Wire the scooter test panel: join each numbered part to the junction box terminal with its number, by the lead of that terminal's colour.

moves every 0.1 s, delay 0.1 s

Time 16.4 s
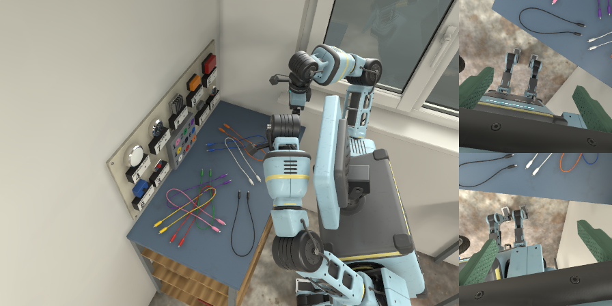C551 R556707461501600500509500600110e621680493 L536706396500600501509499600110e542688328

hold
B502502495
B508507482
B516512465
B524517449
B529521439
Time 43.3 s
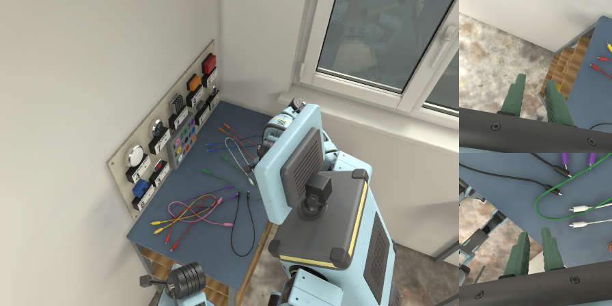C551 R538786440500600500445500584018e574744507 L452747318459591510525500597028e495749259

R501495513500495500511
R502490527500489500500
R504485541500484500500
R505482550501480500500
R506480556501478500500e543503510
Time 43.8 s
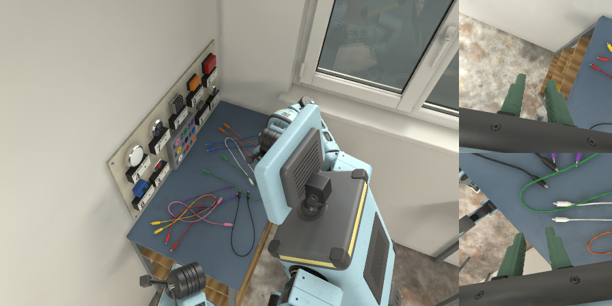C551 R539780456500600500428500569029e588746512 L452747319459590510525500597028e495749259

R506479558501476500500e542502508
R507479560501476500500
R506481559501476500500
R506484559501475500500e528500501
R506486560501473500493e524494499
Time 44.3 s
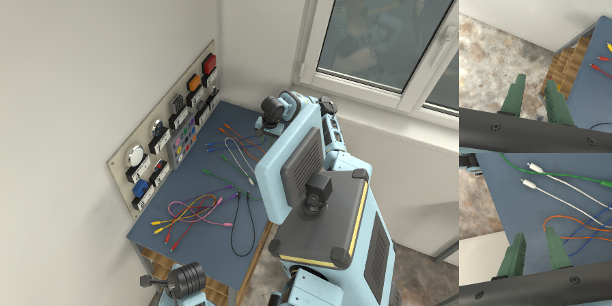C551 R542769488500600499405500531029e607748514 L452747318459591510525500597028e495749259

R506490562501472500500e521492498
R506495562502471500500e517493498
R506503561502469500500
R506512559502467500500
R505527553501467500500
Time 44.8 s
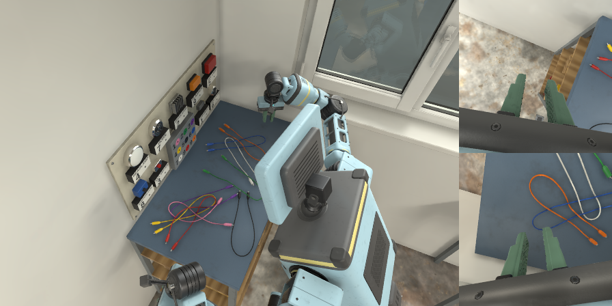C551 R546769520500600499403500475022e615747514 L452747318459590510525500597028e495749259

R504540545501468500500
R502551530502473500500
R500558516502477500500
R499557507501481500500
R499551502501485500500
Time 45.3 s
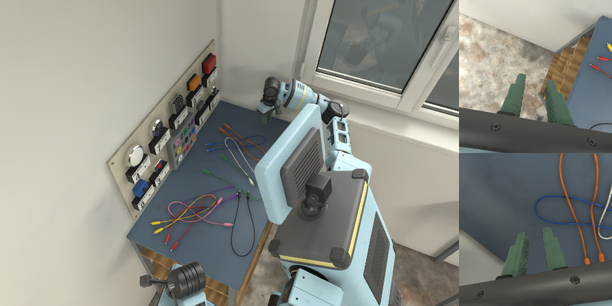C551 R547795535501600500425500433022e620754514 L452747318459591510525500597028e495749259

R499539500501490501500
R500529500500493501500e504503500
R500515500500496500500e502499500
R500504500
hold
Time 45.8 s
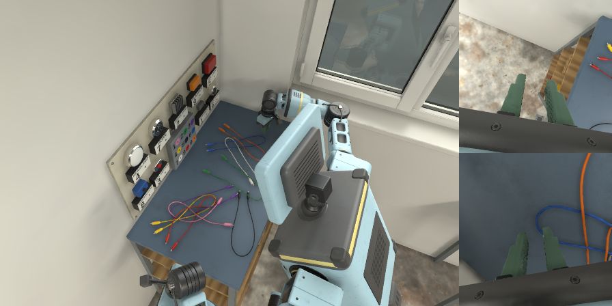C551 R547808535500600500434500425022e621756514 L452747319459591510525500597028e495749259

hold
R499507500
R498515500
R498520500
R499521500
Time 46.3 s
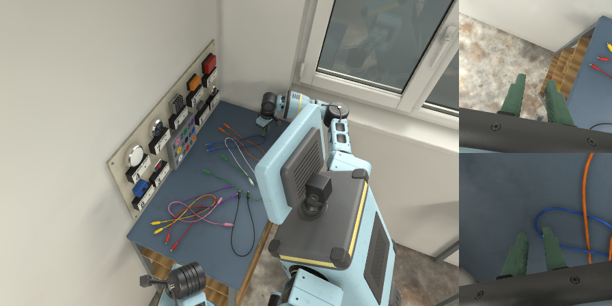C551 R547813535500600500434500425022e621757514 L452747318459591510525500597028e495749259

R500517500
R500511500
hold
R500501500
R500500500500500500478
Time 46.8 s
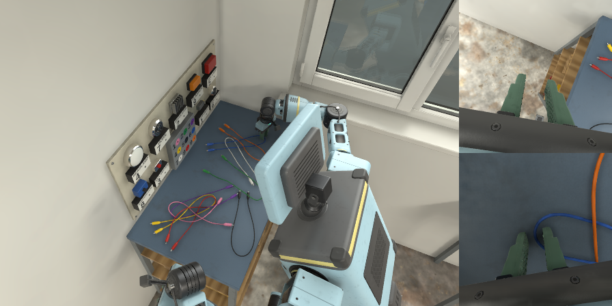C551 R547819535500600500434500425022e620758514 L452747318459591510525500597028e495749259

hold
hold
hold
hold
hold
R500487500
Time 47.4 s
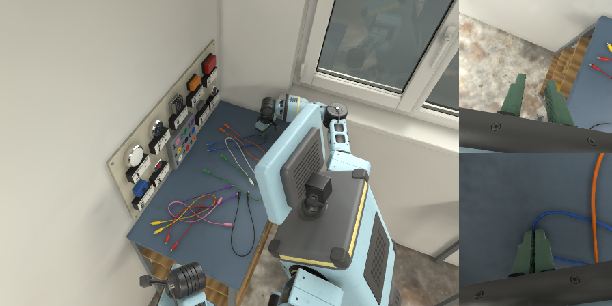C551 R547819535500600500434500425003e620758514 L452747318459591510525500597028e495749259

R499473500
R497458499501500501500
R493448498502500502500
R489443496502500502500
R486442495503501503500e486484501 Le501500500
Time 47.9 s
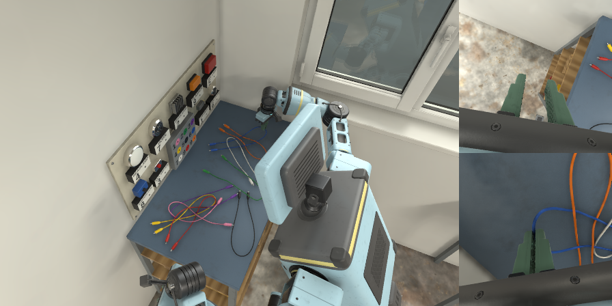C551 R544796534498600502434500425003e618754514 L452747318459590510525500597028e495749259

R485443495504500503500
R484442495504500503500
R482443495504500504500
R481443495504500504500
R481444495504500504500e474476496
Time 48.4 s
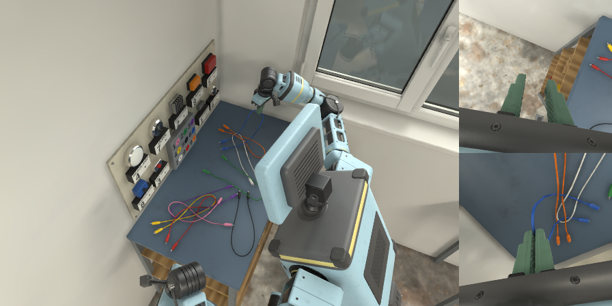C551 R534764531491599510434501425003e607744514 L452747319459591510525500597028e495749259

R481444494504500504500e475471493
R481444494505500505500e476470491
R480443494505500505500e475467488
R479444494505500505500e477462484
R480445494505500504500e477461480
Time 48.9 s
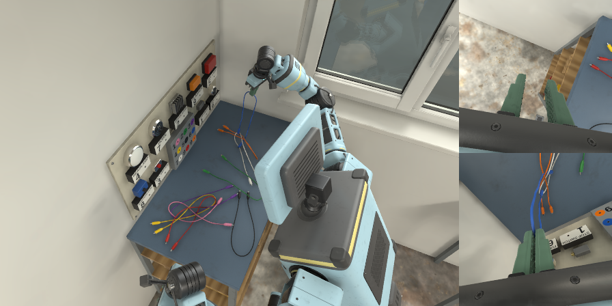C551 R522731528482597518433502425003e594727508 L452747319459591510525500597028e495749259

R482449494505500504500e478465479
R483455495505500504500e479470478
R487465497504500503500e483477481
R491475498502500502500e487482484
R495487499501500502500e494492492
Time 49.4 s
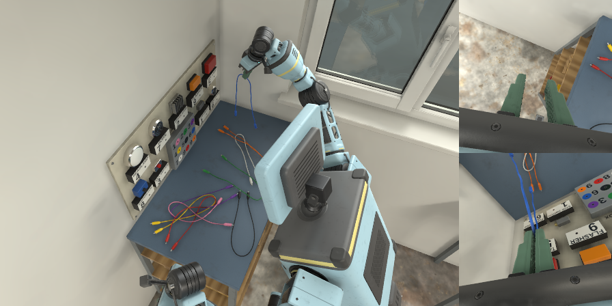C551 R515712526477594524433503425003e583711497 L452747318459590510525500597028e495749259

hold
hold
hold
hold
hold
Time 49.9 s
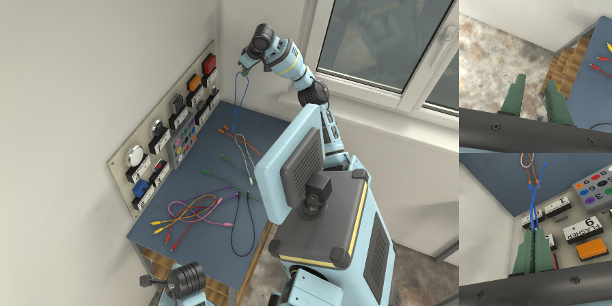C551 R515711526476594524433502425003e583711497 L452747318459590510525500597028e495749259

hold
hold
hold
hold
hold
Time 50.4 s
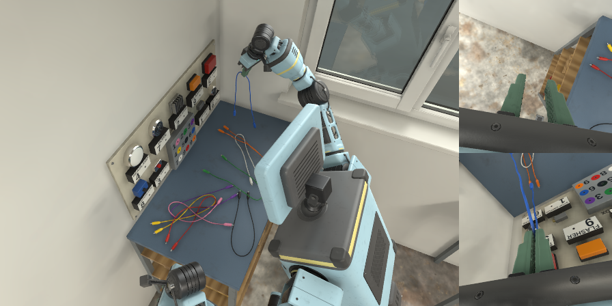C551 R515711526476594524433502425003e583711497 L452747319459591510525500597028e495749259

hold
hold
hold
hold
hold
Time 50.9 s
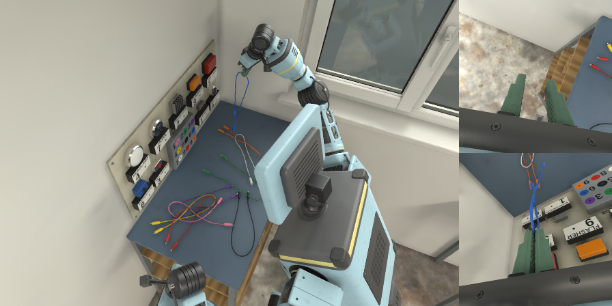C551 R515711526476594524433502425003e583711497 L452747318459591510525500597028e495749259

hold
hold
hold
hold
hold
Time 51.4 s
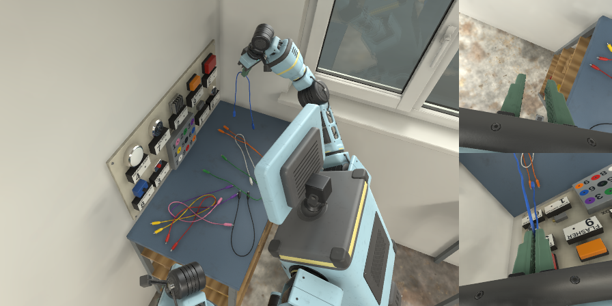C551 R515711526476594524433502425003e583711497 L452747318459591510525500597028e495749259

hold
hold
R506504510498509503500
R512508521495519506500
R516512528494524508500
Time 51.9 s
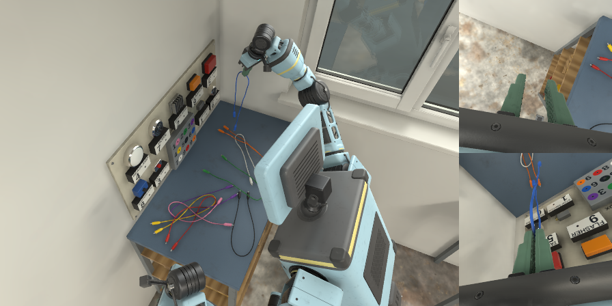C551 R517712530475594525424497435003e585713499 L452747318459591510525500597028e495749259

R517513529495525509500
R518513531496528511500
R519514534496530513500
R521515536497531514500
R521515536499532513500
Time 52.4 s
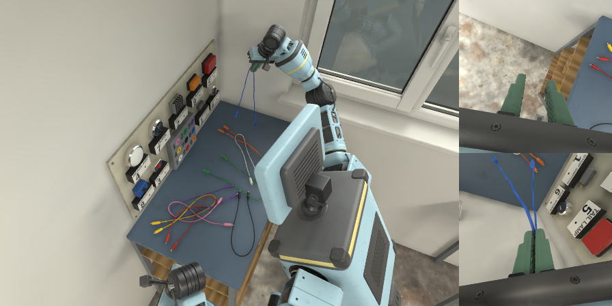C551 R528720548470590532405474484003e596722506 L452747318459591510525500597028e495749259

R518514533501529512500
R516513529501526511500
R514516523501523510500e512520509
R512520517501521508500
R508526509500518507500
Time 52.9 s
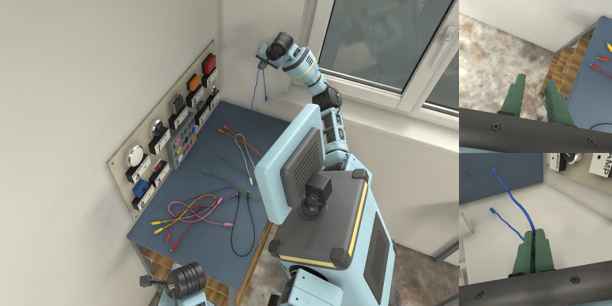C551 R536729562472583548415456528003e605733511 L452747319459590510525500597028e495749259

R505531500498515506500
R504538489496512505500
R503544481494509504500
R502548473493508502500
R503550467492508501500
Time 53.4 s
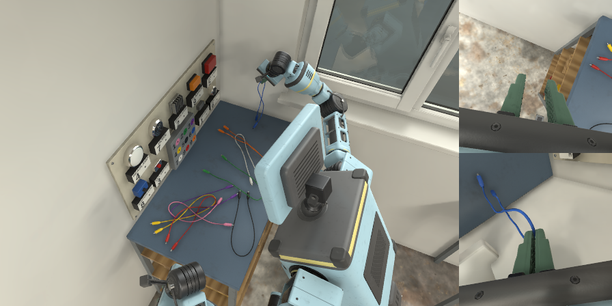C551 R538750555476585548427452549003e615744513 L452747319459591510525500597028e495749259

R503549460491507499500
R504547456490505498500
R504544453490504496500
R505543451490503495500e508504498
R504542450489502495500
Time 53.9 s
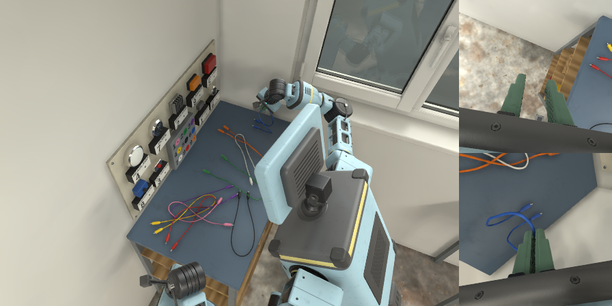C551 R541776531485592536431464563003e622750513 L452747319459591510525500597028e495749259

R504541450489503496500
R505543450489503495500
R504541451489503496500
R504541450489503496500
R504541450489503496500
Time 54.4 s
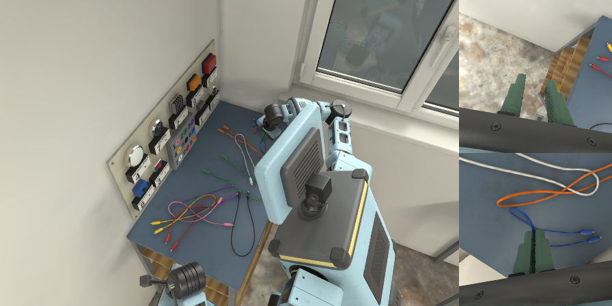C551 R544798504494598518433483572003e621753514 L452747318459591510525500597028e495749259

R504538454490503497500
R504534459491503497500
R504529467492503498500
R503523473494502499500
R501516481496502499500e493501501
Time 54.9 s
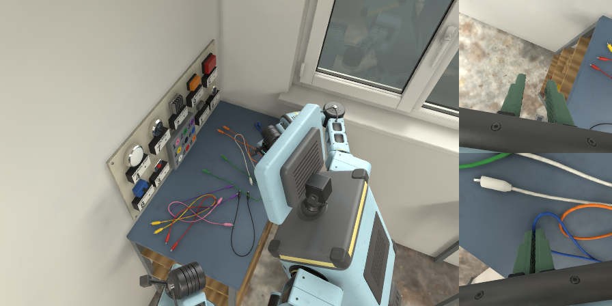C551 R546816483499600503436497577003e616757514 L452747319459591510525500597028e495749259

R501510488497501499515e496498501
R500504495
R500501499
hold
R500498500
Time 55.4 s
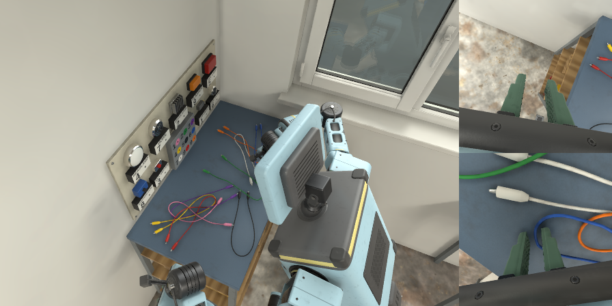C551 R546818480500600500437500578018e615757514 L452747319459590510525500597028e495749259

R500490500
R500480500
R500468500
R500459500
R500454500
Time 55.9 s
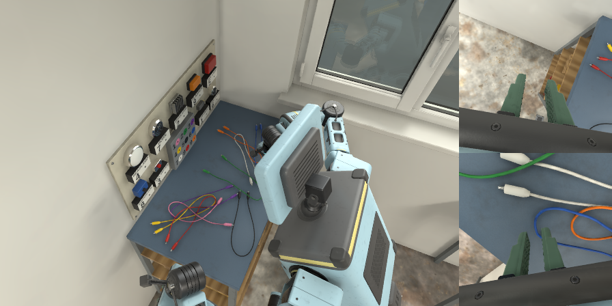C551 R546805480500600500437500578018e615754514 L452747319459590510525500597028e495749259

R500454500
R500459499
R500466499
R500481500
hold
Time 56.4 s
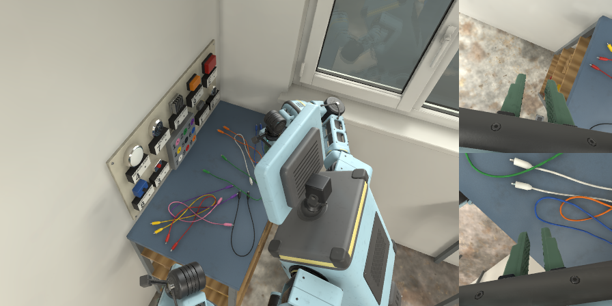C551 R546786480500600500437500578018e613749514 L452747318459591510525500597028e495749259

hold
hold
hold
R488502495499501501510e490496500
R474503489498502502500e476494500
R459505483497502503500e463494499
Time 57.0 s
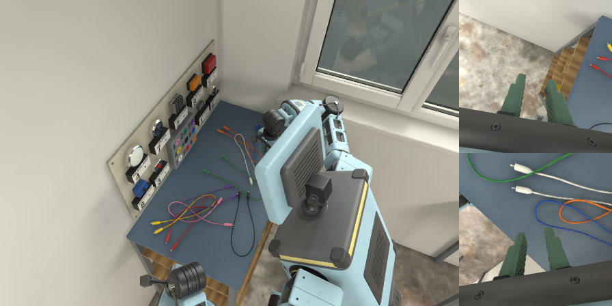C551 R541786478499600499438500578028e608747514 L453747319459590510525500597028e495749259

R449507479497502504500e453494496
R443507476497502505500e449496493
R441506475496503506500e450498490
R442507475496503505500e452498487
R441507476497503505500
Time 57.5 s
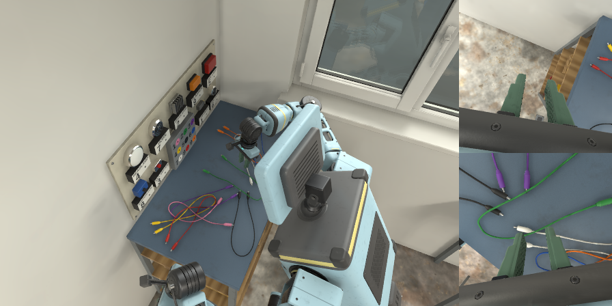C551 R511790465491599493442500581028e581745510 L452747319459591510525500597028e495749259

R441508476497503506500
R440508475496503506491
R441508475496503506500
R441508475497503506500e458505472
R440509476497503507500e461505470
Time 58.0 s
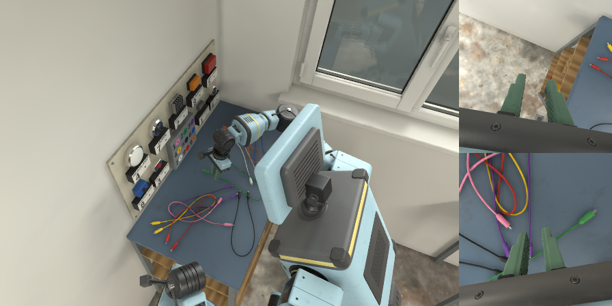C551 R479795452481597488446501584019e556748497 L452747319459591510525501597028e495749259

R440509476496503507500e462508467
R442511476496503507500e465510465
R443511477497503507500e466511461
R447512478497503507500e469512460
R453515481497503507500e474512462
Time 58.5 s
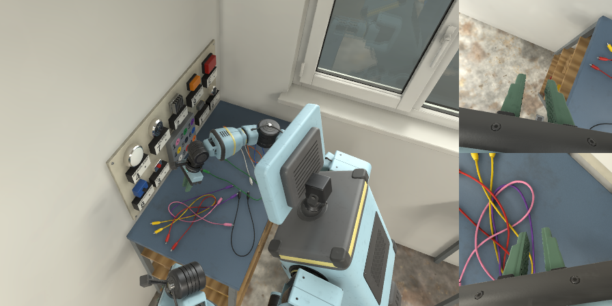C551 R449801439470594482451501587019e537753477 L452747318459591510525500597028e495749259

R466516487497503506500
R480516493498503506500
R492511498499502504500
R497503500
hold
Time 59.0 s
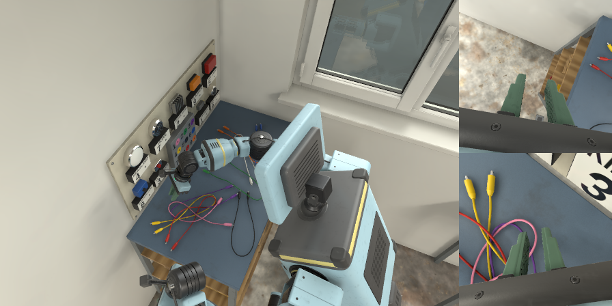C551 R439807435463591481454500589019e533758469 L452747319459591510525500597028e495749259

hold
R501508499
R502516498
R502521498
R501520499
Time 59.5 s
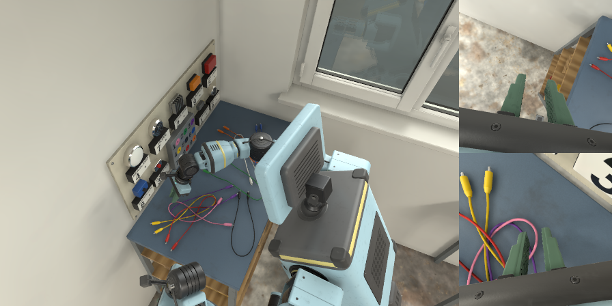C551 R439813434462591481454500589019e533761469 L452747319459591510525500597028e495749259

R500517500
R500511500
R500505500
hold
R500502500500500500481
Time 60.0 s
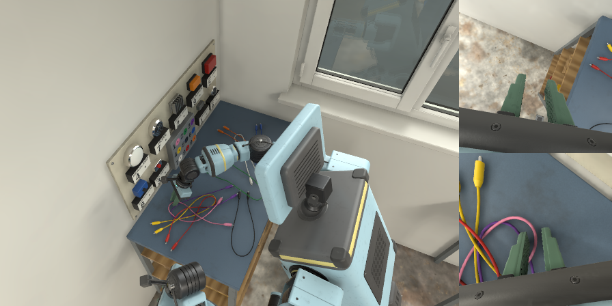C551 R439817434462591481454500589019e533763469 L453747318459590510525500597028e495749259

hold
R500502501
hold
hold
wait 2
R500490502
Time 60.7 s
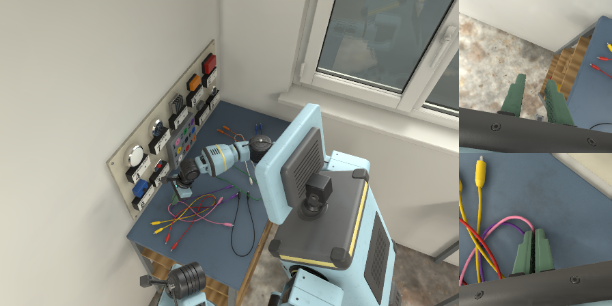C551 R439817434462590480454500589003e533763469 L453747318459590510525500597028e495749259

R501475501
R503458500e500475504
R506448499501500499500e501469503
R509442497502500499500e503466502
R511442496502500499500
